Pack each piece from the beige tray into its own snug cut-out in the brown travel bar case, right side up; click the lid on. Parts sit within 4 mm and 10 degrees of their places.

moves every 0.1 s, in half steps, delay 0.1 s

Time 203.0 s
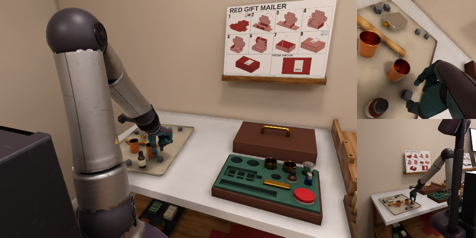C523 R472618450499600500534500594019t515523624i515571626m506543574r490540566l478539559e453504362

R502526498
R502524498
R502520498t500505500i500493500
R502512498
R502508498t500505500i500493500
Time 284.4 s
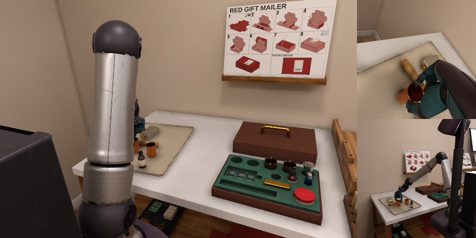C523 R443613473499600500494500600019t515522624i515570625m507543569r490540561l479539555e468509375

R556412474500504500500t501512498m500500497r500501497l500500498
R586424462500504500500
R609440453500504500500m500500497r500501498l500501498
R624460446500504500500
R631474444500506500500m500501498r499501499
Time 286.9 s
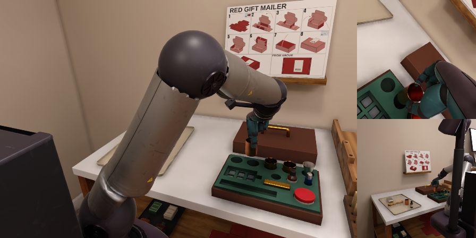C523 R557601426499600501510499600020t515522624i515570625m507545563r490542556l478541551e505517336

R502520498
hold
R498502498
hold
hold
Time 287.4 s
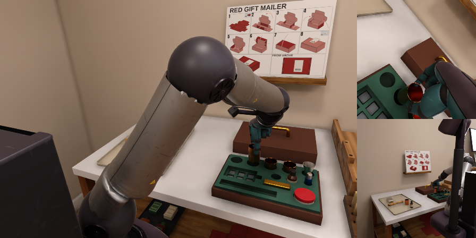C523 R558605426500600500511500599020t515522624i515570625m507545563r490542556l478541551e506518336

hold
hold
hold
R496498499
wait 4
R498502500
R498508500
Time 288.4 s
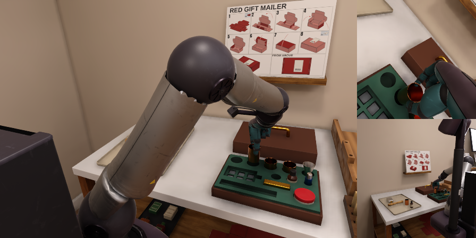C523 R558605426500600500511500599020t515522624i515570625m507545563r490542556l478541551e506518336

R496512501
R498516498
R498516498
R498516498
hold
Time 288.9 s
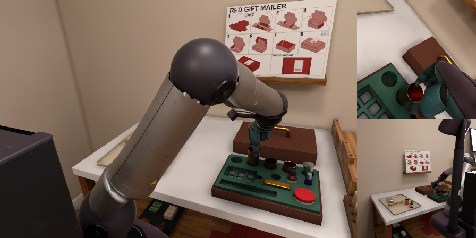C523 R558608426500600500511500599020t515522624i515570625m507545563r490542556l478541551e508519336

hold
hold
hold
R498508498
R498518498
R498526498
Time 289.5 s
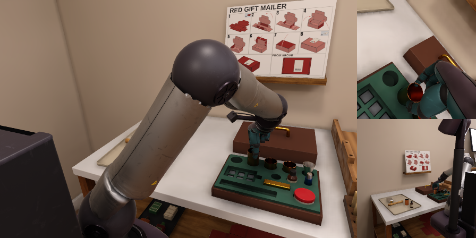C523 R558610426500600500511500599020t515522624i515570625m507545563r490542556l478541551e508519336

R500530500
R500526500
R500522500
R498514498
Rt500509498i501492498
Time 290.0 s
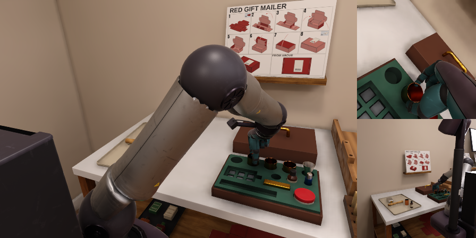C523 R558615426500600500511500599020t515522624i515570625m507545563r490542556l478541551e511521336

Rt500503500i500497500
R498498498t500499500i500501500
Rt500497500i500503500
Rt500495500i500505500
Rt500493500i500508500m500499505r500500503l500500503
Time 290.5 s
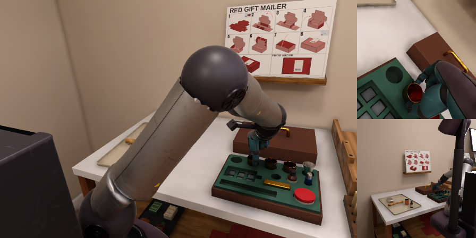C523 R558615426500600500511500599025t515519624i515573625m507545563r490542556l478541551e511521336

Rt500495500i500506500m500498507r500499504l500499503
Rm500498507r500498507l500499504
Rm500500506l501499504
Rm500501504r500499505
Rm500501503r500500502
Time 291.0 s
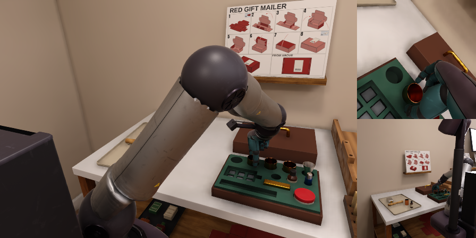C523 R558615426500600500511500599032t514514624i515579625m507543573r490540564l478540557e511521336

R500492498r500500502l500500502
R500480498
R493462504
R478448511500502500500
R454442524500504500500t500505500i500495500l501499501
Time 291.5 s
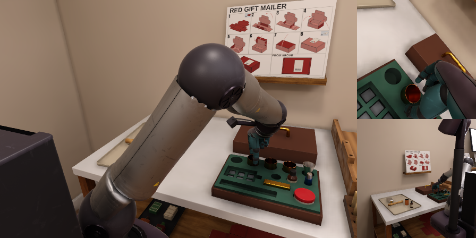C523 R557611426500600500511500599032t514514624i515579625m507544574r490540566l478540559e509519337

R425448540500506500500
R401460553500506500500t500505500i500495500
R384474563500508500500t500504500i500495500
R377484566500508500500t500504500
R373492567500508500500t501502500
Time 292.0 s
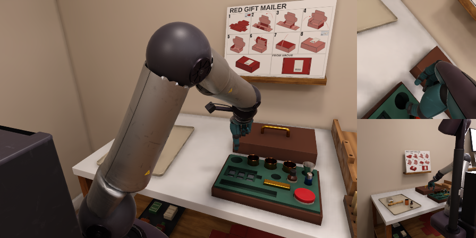C523 R539603437500600500515500599022t515520625i515572625m507544574r490540566l479539560e496511343

R373496567500508500500t501507499i501493499m500500498r500501498l500501498
R373500567500508500500t500502500i500497500m499500500r500501500l500501500
R373500569500508500500i500501500m500500501
R373500569502508500500t500498500r500500501l500500501
R373500569502508502500t500499500
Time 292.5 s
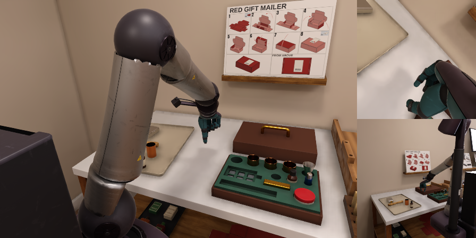C523 R514603451500600500521500598018t515523624i515570625m506543574r490541566l478540559e483507353

R373498567502508502500
R373498567500508500500
R373500567500506500500
R373500569500506500500
R373500569500508500500e458506554
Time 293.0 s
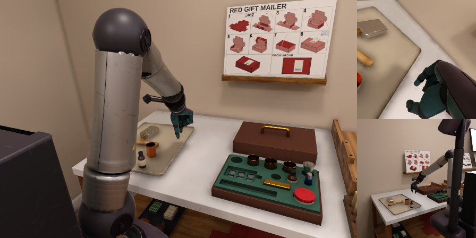C523 R489604465500600500526500597019t515523624i515571625m507543574r490541566l478540560e472506363

R373500569502508500500
R373502567502508500500
R375504567502508500500
R375510567500508500500
R384520563500508500500
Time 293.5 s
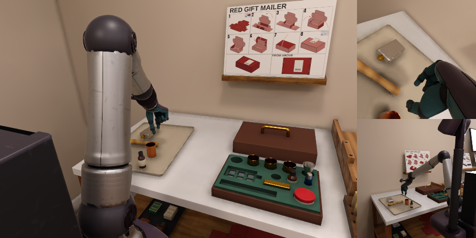C523 R463605479500600500531500595019t515523624i515571625m507543574r490541566l478540560e463508375

R399532554500508500500
R425542540
R450548525
R474546512
R491536504
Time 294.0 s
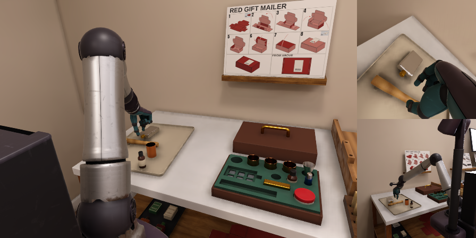C523 R448613487500600500534500594019t515523624i515571625m507543574r490541566l478540560e456514386

R498522500
hold
hold
hold
hold
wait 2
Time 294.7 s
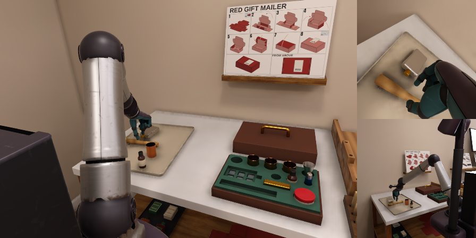C523 R448616487500600500534500594019t515523624i515571625m507543574r490541566l478540560e455515388

R503498495
hold
hold
R502498498
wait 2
R502500500495502503500
R502502500489502504500
R502510502485502505500
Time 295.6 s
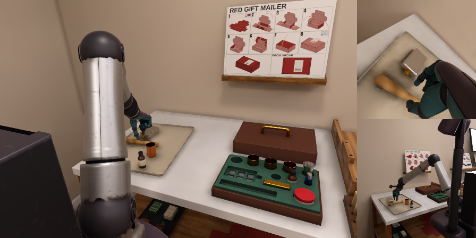C523 R448616487499600499534501594019t515523624i515571625m507543574r490541566l478540560e456515388

R500518502483500508500
R502528500485500507500
R502532500487500505500
R502532498
R500526498t500505500i500496500
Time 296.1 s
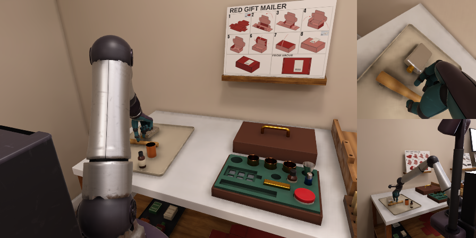C523 R448621487495599488535513593019t515523624i515571625m507543574r490541566l478540560e459518394

R502520498
R502514498t500505500i500496500
Rt500504500i500496500
Rt500504500i500496500
Rt500504500i500496500
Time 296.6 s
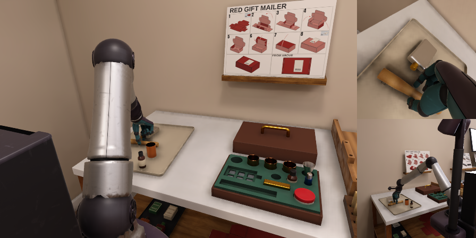C523 R448624487495599487535514593010t515529624i515565625m507543574r490541566l478540560e459519395

Rt500504500i500495500
Rt500499500
Rt500502499i500498499
Rt500507498i501495498m500500498r500500498l501500499
Rt501512497i502491497m500500497r500500497l501500497
